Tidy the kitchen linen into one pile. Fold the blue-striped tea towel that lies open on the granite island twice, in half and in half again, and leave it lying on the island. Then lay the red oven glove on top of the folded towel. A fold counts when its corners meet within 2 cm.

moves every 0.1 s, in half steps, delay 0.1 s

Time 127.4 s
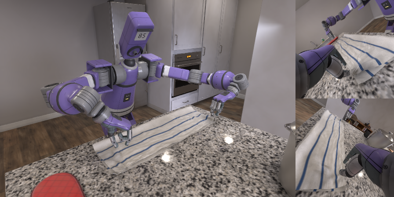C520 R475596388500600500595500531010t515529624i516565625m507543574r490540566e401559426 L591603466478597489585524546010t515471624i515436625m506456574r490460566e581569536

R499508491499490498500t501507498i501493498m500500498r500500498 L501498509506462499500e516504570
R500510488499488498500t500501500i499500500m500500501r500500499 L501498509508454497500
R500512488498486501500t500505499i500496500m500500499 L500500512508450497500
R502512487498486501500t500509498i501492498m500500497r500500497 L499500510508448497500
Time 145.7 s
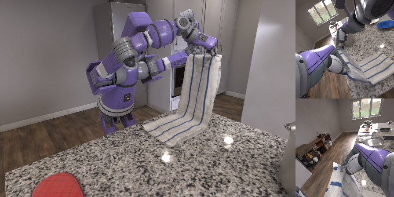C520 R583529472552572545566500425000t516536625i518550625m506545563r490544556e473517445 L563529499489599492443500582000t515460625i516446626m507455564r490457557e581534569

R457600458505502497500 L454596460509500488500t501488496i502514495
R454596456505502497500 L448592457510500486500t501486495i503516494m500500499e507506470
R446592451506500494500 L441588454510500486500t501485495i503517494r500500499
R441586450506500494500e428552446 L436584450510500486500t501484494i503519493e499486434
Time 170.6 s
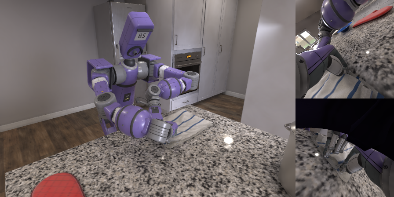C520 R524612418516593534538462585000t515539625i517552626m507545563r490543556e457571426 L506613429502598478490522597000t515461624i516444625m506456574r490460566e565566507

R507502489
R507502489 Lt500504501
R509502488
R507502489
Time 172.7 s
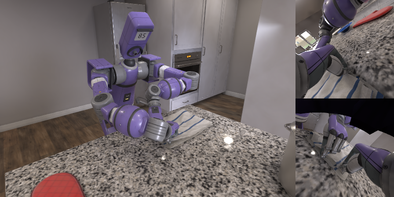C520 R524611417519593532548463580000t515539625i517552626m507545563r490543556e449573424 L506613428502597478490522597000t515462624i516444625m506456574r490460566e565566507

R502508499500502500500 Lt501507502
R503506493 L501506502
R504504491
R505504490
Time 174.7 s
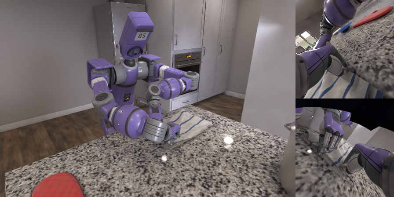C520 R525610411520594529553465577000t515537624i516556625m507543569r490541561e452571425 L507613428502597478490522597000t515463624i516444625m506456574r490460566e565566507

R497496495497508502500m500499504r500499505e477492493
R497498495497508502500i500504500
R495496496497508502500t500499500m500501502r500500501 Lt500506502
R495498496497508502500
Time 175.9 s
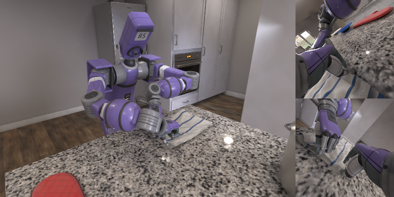C520 R523605408517597518568475569013t515527624i515567625m507543574r490540566e441567422 L506610428502598478490522597004t515469625i516443625m506456574r490460566e566564507

R482472490492518510500 L505470511503500501500t500499499
R475476490492524510500 L511468521506500501500t500497499
R465476489492528510500 L515464531508500502500
R463478490492528510500 L517464534510500501500
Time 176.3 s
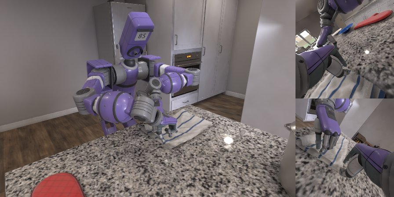C520 R518600406512599510580484559013t515527624i515567625m507543574r490540566e432563421 L508603433501598481490519598004t515467625i516440625m506456574r490460566e568559509

R467480492494524509500e452476499 L514466529509500499500
R475486494495518508500e465478501 L511476521507500500500
R482490494496512505500 L508484516
R491496496499506503500 L505494508503500501500
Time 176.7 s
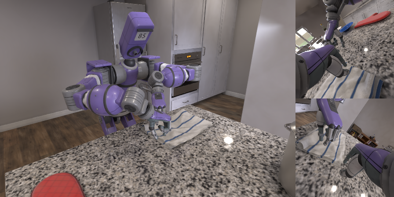C520 R512596404508600504588491547013t515527624i515567625m507543574r490540566e424559421 L511598438501599486490514598004t515467625i516440625m506456574r490460566e571555512

hold
R502500499500500500500
hold
hold
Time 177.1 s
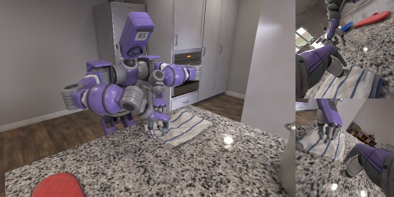C520 R512596404508600504588491547013t515527624i515567625m507543574r490540566e424559421 L511598438501599486490514599004t515467625i516440625m506456574r490460566e571555512

hold
L491506501498504501500t500496500i500502500
L482512504496510500500t500496499i500503499
L469522507494520499500t500491498i501508498m500500498r500500498
L463528509493524500500t500499500i500501500m500501500r500501500
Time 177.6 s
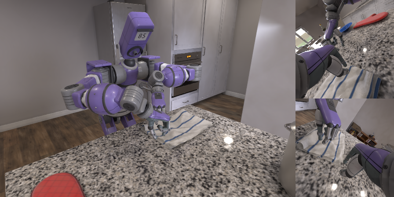C520 R512596404508600504588491547013t515527624i515567625m507543574r490540566e424559421 L508599439500599484495516599000t515464624i516442625m506456574r490460566e571557512

L462530507493524500500t501495499i501504499m500500499r500500499
L466528509494520501500t500502501i500498501m500500501r500500501e501518502
L474522511496514500500t500497499i500502499
L483518511t499503501i499498501
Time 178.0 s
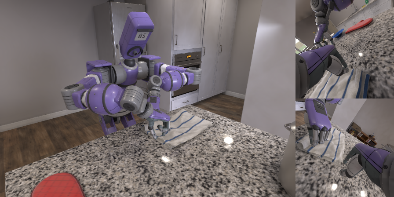C520 R512596404508600504588491547013t515527624i515567625m507543574r490540566e424559421 L501605440498598480510520597000t515461624i517445625m506456574r490460565e570561512

L487518510500502500500
L490518511
L491516512t500501500
L491514512
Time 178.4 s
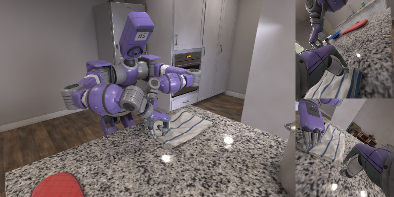C520 R512596404508600504588491547013t515527624i515567625m507543574r490540566e424559421 L499608442497598480512520597000t515463624i516443625m506456574r490460566e570564512

L491514512
L492512510
L491510512
L490508514
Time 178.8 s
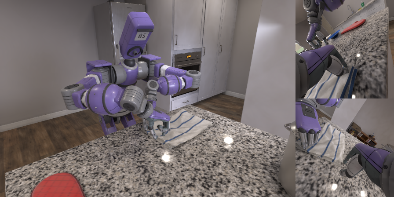C520 R512596404508600504588491547013t515527624i515567625m507543574r490540566e424559421 L497611445497598480512520597000t515463624i516443625m506456574r490460566e570566512

L488506515
L490502514
L491496512
L492486510
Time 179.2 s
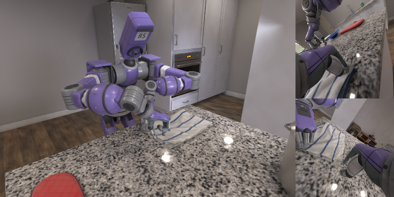C520 R512596404508600504588491547013t515527624i515567625m507543574r490540566e424559421 L495612448497598480512520597000t515463624i516443625m506456574r490460566e569567511

L495474508e500478496
Rt501503500i500498500 L499464506e503470498
Rt500508500i500492500 L502460503e506468501
R501500502t500502500i500498500 L509460504500502500500
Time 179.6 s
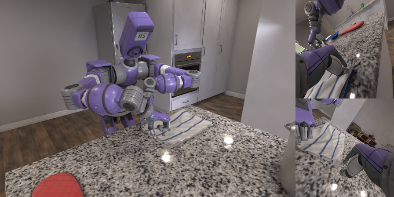C520 R512596404508600504588491547011t515528624i515566625m507543574r490540566e424559421 L494606449497598480512520597000t515463624i516443625m506456574r490460566e569562511

R508502505502498496500t501507498i501493498m500500499r500500499 L533468500500504500500
R515504509505498492500t500503500i500496500m499500500r501500500 L557478497500506500500
R520504513506496491500r500500501 L578484494500508500500
R521504515505496490500i500498501r500500501 L588486494500510500500
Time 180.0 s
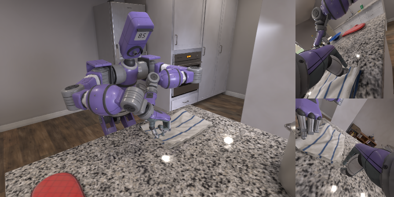C520 R514597405511599506587487547001t515535624i516559625m506543574r490540566e425560421 L502600449497598480515521597000t515463624i516443625m506456574r490460566e576558520

R523506514507494489500 L593486494500510500500
R523504514507494489500t500507498i501492498m500500499r500500498 L595488493500510500500e529480576
R523506514507494489500t500502500i500499500m500500501r500500499 L596488495500510500500e523478571
R523506514507496489500t500503499i500496499m501500500 L593488494500510500500
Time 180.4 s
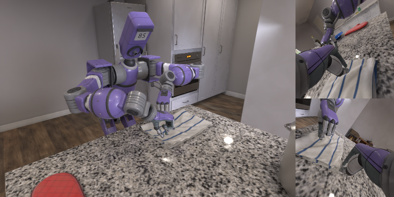C520 R519597408518598512584478550000t515538624i516554625m506543573r490540566e427563421 L521598448495598480522521595000t515463624i516443625m506456574r490460566e582555536

R524510516505496490500t501507498i501493498m500500498r500500498 L591494495500508500500
R524508516505496490500t500499501i500502501m500500501r500500501 L589496492500508500500
R524514516m500500501r500500501 L578508494
R520514513502498496500 L568516493500504500500
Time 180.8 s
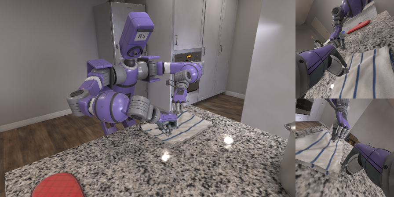C520 R524599412525596516580470551000t515539624i516554625m506543574r490540565e430567421 L539596446494598480528521594000t515463624i516443625m506456574r490460566e584554545

R520516513t500499500 L562524494
R520518513 L560528494
R523522514e513502502 L558530495
R522520512 L555530494
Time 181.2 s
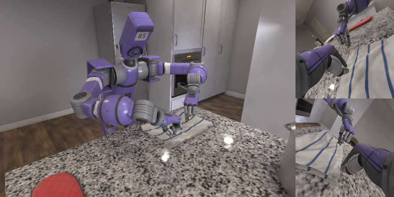C520 R528603415526595517580469552000t515537624i516556626m506543574r490540566e432569421 L552601445493598480529521594000t515463624i516443625m506456574r490460566e585558548

R517516513 L548524494
R514514510 L535520495
L520510497
hold
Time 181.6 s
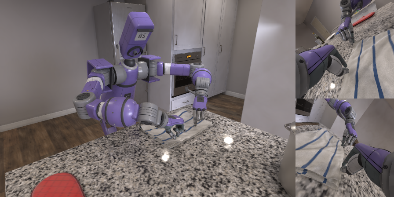C520 R532606417526595517580469552000t515537624i516556626m506543574r490540566e435570422 L561606444493598480529521594000t515463624i516443625m506456574r490460566e585560548

hold
hold
R499506503 L500510500e500498496
R498512508 L500522500e500500496
R497518511 L499528498
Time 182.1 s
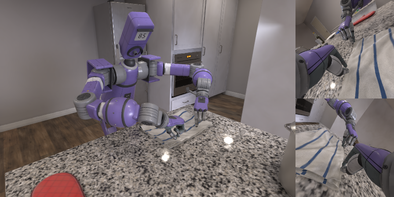C520 R532607417526595517580469552000t515537624i516556626m506543574r490540566e434570422 L561608444493598481529521594000t515463624i516443625m506456574r490460566e585560548

R498518508 L498528501
R499518506 L500520500
R498516504 L500512500
R496514500
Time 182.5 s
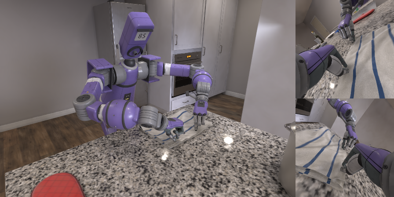C520 R532610419526595517580469552000t515537624i516556626m506543574r490540566e433572422 L561612444493598480529521594000t515463624i516443625m506456574r490460566e584562548

R495512496 L500504500
R493508493
R492504491
R489502490
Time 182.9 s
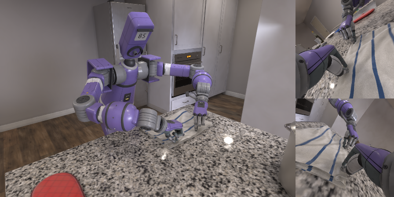C520 R530612418526595517580469552000t515540623i516556626m506543574r490540566e432573422 L561612444493598480529521594000t515462624i516443625m506456574r490460566e584562548

R488502489t500496501
R488502489t499496502 Lt500502501
R490502487t499495502
R491500489t499494502 Lt500503501
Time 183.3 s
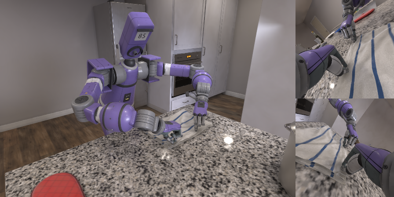C520 R528612416526595517580469552000t516541624i516556626m506543574r490540566e431573422 L561613444493598480529521594000t515461624i516443625m506456574r490460566e584562548

R488502489
R488502489t498493501 Lt500504501
R488500489t498493501
R492494491t498492502 Lt500505501
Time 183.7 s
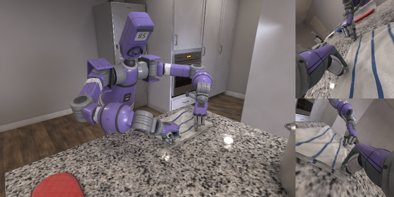C520 R526612414526595517580469552000t516539624i516556626m506543574r490540566e430573422 L561613444493598480529521593000t515461624i516443625m506456574r490460566e584562548

R494484494
R495476496t499494501
R490472499498500501500t500498500 Lt500505501
R478472499497500507500t501503499e482476497
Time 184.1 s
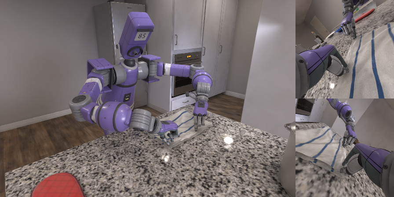C520 R524609413526595517580469552002t514532626i516556626m506543574r490540566e429571422 L561612444493598480529521593000t515462624i516443625m506456574r490460566e584562548

R464470499495500510500t501505499e472468496 Lt499505502
R457468499493500511500e466468498
R452470499493500511500e462470500
R460474499495500510500e472478501
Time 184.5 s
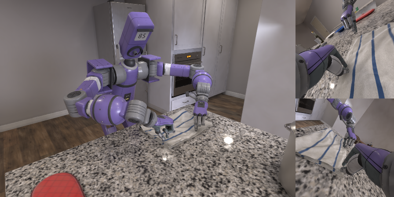C520 R517602413519597512582477553000t515537625i516556626m506543574r490540566e422565421 L561612444493598480529521593000t515462625i516443625m506456574r490460566e584562548

R467478500495500508500e475482501
R481486500496500505500
hold
Lt500505500
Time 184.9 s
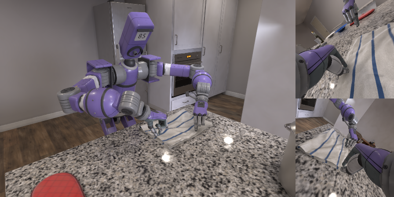C520 R511599413515598509583483553000t515537625i516556626m506543574r490540566e419562421 L561612444493598480529521593000t515462625i516443625m506456574r490460566e584562548

hold
hold
hold
R503504489502498499500
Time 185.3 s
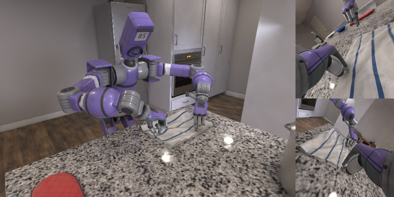C520 R511599413515599509583483553000t515537625i516556626m506543574r490540566e419562421 L561612444493598480529521593000t515463624i516443625m506456574r490460566e584562548

R504506476503498498500
R506508464502496496500
R508510455502496496500
R508512453504496495500
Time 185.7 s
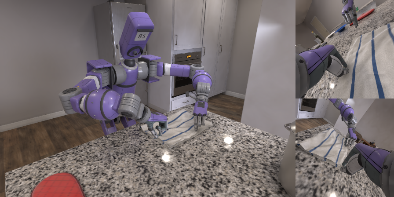C520 R512600407516598511581480555000t515537625i516556626m506543574r490540566e423564421 L561612444493598480529521593000t515463624i516443625m506456574r490460566e584562548

R508512453504496495500
R505508459502496496500 Lt500503502
R504506469501498497500
R504504483
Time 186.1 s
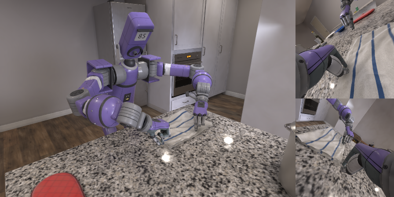C520 R513602398519597514579476557000t515537625i516556626m506543574r490540566e431565421 L561612444493598480529521593000t515463625i516443625m506456574r490460566e584562548

hold
hold
hold
Ri500501500 Lt499504500
Rt500492502i499512501m500501505r500500501
